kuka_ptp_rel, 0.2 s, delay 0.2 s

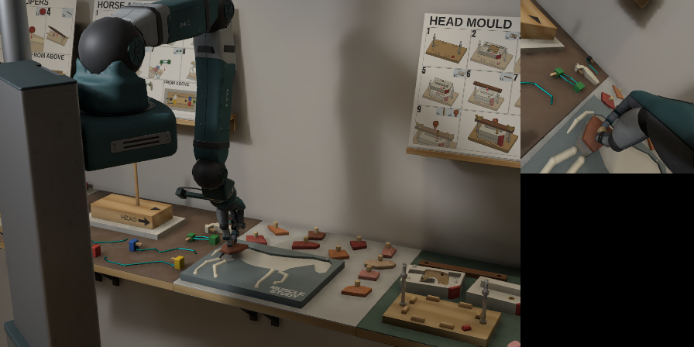R joints -30 78 112 -47 -1, 421 225 59, 0 -1 -100, 86 51 0, 1, tips 15 36 124, 16 59 125, 6 44 69. Torso joints 968. Camera -473 -1338 820, 50 80 -31, 84 -54 -2

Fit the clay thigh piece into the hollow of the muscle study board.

PTP_REL {A1 0.24, A2 0.89, A3 -0.45, A4 -0.79, A5 0.41}
GRIP(0.0)
